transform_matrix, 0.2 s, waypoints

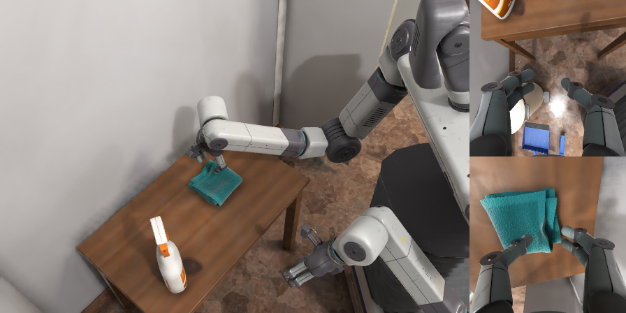R 694 -279 520, 11 -8 -99, 65 -75 13, 45, tips 0 -33 146, 12 30 147, -12 29 147. L 494 104 570, 46 -18 -87, -72 -65 -25, 42, tips 0 30 145, 12 -29 147, -12 -29 147. Camera 646 531 1567, -2 -62 -78, -100 8 -3
right matrix: 0.755 0.646 0.113 0.694 0.655 -0.752 -0.079 -0.279 0.034 0.134 -0.990 0.520; gripper: 0.045; thumb: 0.000 -0.033 0.146; index: 0.012 0.030 0.147; middle: -0.012 0.029 0.147
left matrix: 0.521 -0.716 0.465 0.494 -0.737 -0.652 -0.179 0.104 0.431 -0.249 -0.867 0.570; gripper: 0.042; thumb: 0.000 0.030 0.145; index: 0.012 -0.029 0.147; middle: -0.012 -0.029 0.147

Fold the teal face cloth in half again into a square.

right matrix: 0.755 0.647 0.104 0.692 0.655 -0.753 -0.070 -0.278 0.033 0.121 -0.992 0.517; gripper: 0.036; thumb: 0.000 -0.028 0.146; index: 0.012 0.025 0.147; middle: -0.012 0.023 0.147
left matrix: 0.521 -0.716 0.465 0.493 -0.737 -0.652 -0.179 0.104 0.431 -0.249 -0.867 0.569; middle: -0.012 -0.029 0.146
